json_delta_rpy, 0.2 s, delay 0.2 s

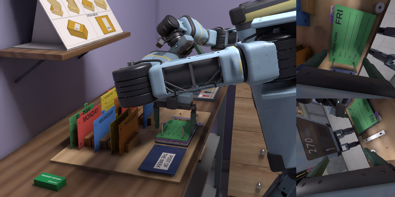R 321 -174 1060, -59 41 -69, 69 -17 -70, 109. L 336 33 908, 0 0 -100, -100 0 0, 110. Base. Camera 73 1080 1357, 31 -90 -31, -95 -32 0

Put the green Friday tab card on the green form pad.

{"right": {"position": {"x": -1.5, "y": 6.6, "z": 2.5}, "rotation": {"roll": -1.9, "pitch": -4.3, "yaw": 2.3}}, "left": {"position": {"x": 13.0, "y": 25.8, "z": 12.9}, "rotation": {"roll": -6.3, "pitch": -0.3, "yaw": -0.4}, "grip": 0.61}}
